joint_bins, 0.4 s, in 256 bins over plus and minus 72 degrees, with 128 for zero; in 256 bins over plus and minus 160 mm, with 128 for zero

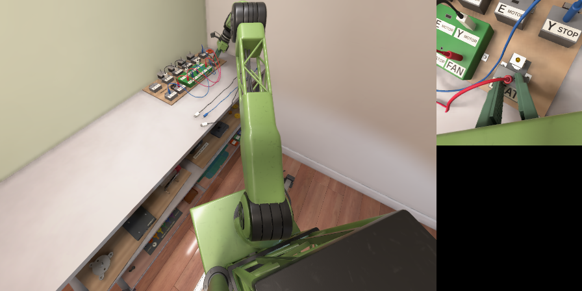R joints 17 61 53 31 72 -104, 1106 -191 39, 10 48 -87, 97 -25 -2, 21. Torso joints 542. Base. Head -20 55. Camera 7 171 632, 53 -19 -82, -34 -94 0

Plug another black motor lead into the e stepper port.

129 127 124 125 133 129 64 128 128 128 128 128 128
